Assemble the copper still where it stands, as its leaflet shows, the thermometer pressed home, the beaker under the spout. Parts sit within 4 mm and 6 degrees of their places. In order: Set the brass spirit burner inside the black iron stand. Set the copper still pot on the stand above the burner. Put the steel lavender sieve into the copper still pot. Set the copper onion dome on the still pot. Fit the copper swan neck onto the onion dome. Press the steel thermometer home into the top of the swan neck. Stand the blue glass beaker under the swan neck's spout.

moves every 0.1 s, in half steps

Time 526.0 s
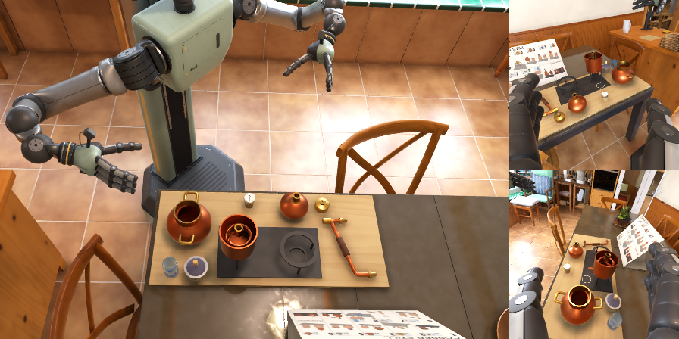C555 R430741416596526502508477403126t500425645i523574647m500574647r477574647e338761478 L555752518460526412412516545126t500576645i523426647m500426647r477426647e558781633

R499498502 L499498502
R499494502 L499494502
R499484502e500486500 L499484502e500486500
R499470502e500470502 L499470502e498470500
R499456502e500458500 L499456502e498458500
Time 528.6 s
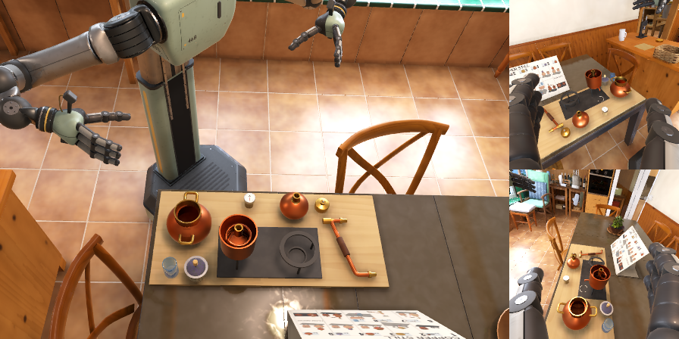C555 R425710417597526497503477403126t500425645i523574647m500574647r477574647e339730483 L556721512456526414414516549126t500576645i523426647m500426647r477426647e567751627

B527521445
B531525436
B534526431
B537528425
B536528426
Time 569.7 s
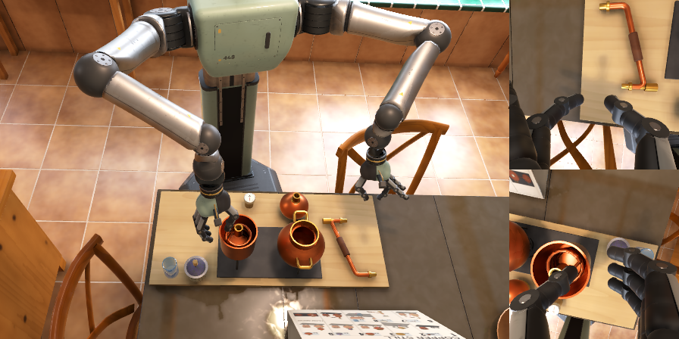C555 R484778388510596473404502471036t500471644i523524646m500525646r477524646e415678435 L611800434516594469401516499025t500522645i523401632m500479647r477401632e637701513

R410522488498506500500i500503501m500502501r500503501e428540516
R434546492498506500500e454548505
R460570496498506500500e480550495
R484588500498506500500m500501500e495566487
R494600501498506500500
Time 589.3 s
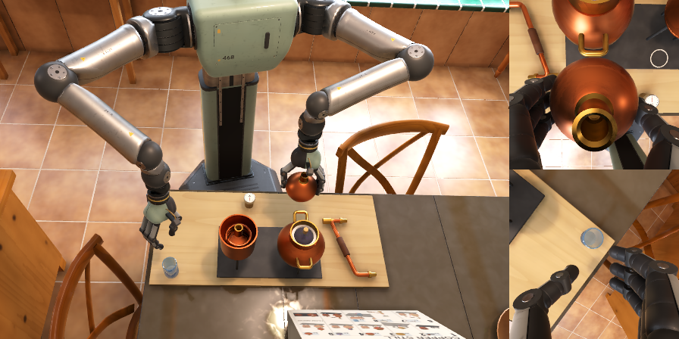C555 R447800393503594467428479434039t500471645i523527646m500527646r477527647e386697447 L551791437498595468400500504093t500556645i523449647m500445647r477453647e617696482

L503428439500498498500
L504450417
L502460401
L503466398
L504470402500498500500
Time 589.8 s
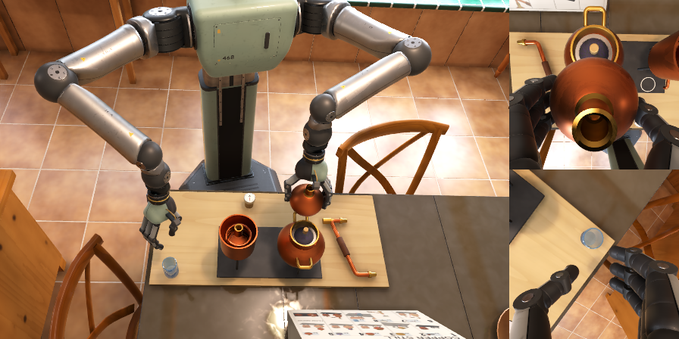C555 R447800393503594467428479434039t500471645i523527646m500527646r477527647e386697447 L552777414499595468400501504093t500556645i523449647m500445647r477453647e610690477

L504478417
L503490437
L503502464
L502506485
L503504497
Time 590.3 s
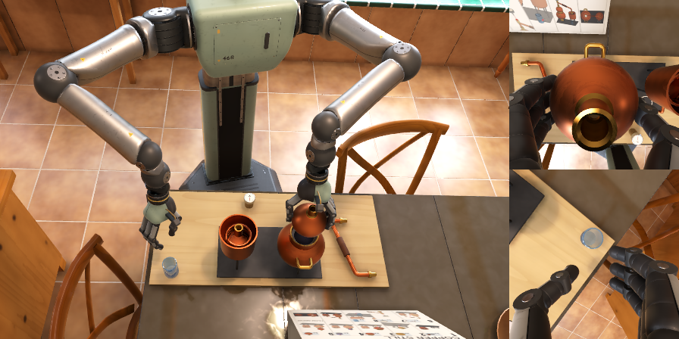C555 R447800393503594467428479434039t500471645i523527646m500527646r477527647e386697447 L552776399500595468400501503093t500556645i523449647m500445647r477453647e603690472

hold
hold
hold
L499502504498500500500
L499508504
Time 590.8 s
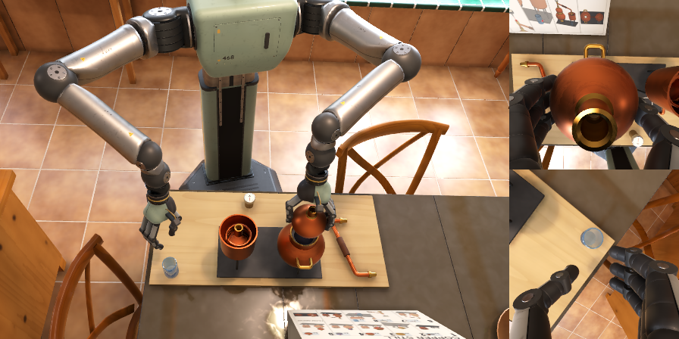C555 R447800393503594467428479434039t500471645i523527646m500527646r477527647e386697447 L552777398500595467400501503093t500556645i523449647m500445647r477453647e603691472

L499520504496500499500
L499530504e497514495
L499540504e497518495
L501542504
L501536504
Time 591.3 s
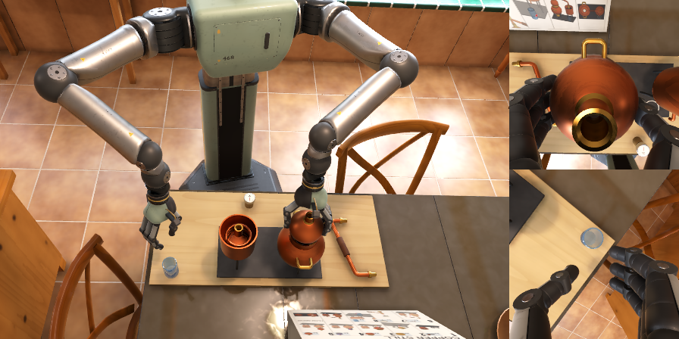C555 R447800393503594467428479434039t500471645i523527646m500527646r477527647e386697447 L552787399500594466400501503093t500556645i523449647m500445647r477453647e603695471

L501526504498500500500
L501516504
L501508504
L501502504
hold
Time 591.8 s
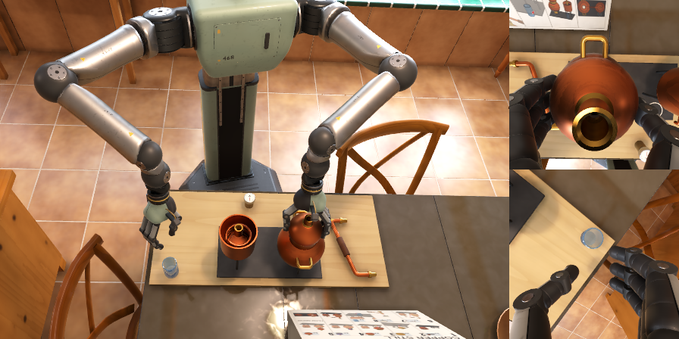C555 R447800393503594467428479434039t500471645i523527646m500527646r477527647e386697447 L552790399500594465400501503093t500556645i523449647m500445647r477453647e603698470

hold
L500500502t500483501i500510500m500508501r500509500
Lt500501500i500500501m500500501r500500501
Li500499500m500499500r500499500
hold
Lt500501500i500500499m500499500r500500499
Li500499500r500499500
Lt500505500i500495500m500495500r500495500
Lt500507500i500491500m500493500r500487500
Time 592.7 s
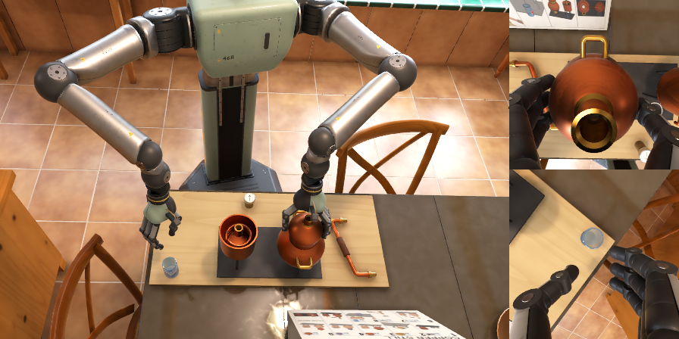C555 R447800393503594467428479434039t500471645i523527646m500527646r477527647e386697447 L552791399500594465400501503103t500560645i523444646m500440647r477448647e603698470

Lt500508500i500490500m500490500r500486500
L503498503t500508500i500490500m500490500r500488500
Lt500505500i500494500m500494500
Lt500502500m500499500
Lm500502500
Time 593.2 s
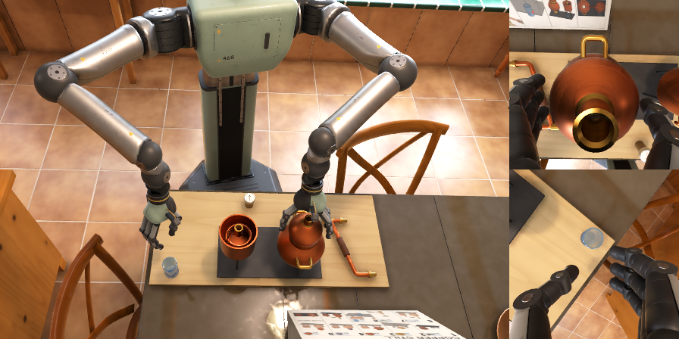C555 R447800393503594467428479434039t500471645i523527646m500527646r477527647e386697447 L552791399500594465400501503121t500568645i523433646m500430647r477433647e603698470

Lm500503500
hold
Lm500502499
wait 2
L501490504t500496500i500504500m500502500r500503500
L501478504t500493500i500508500m500506500r500507500
L500460502t500490500i500510500m500509500r500510500
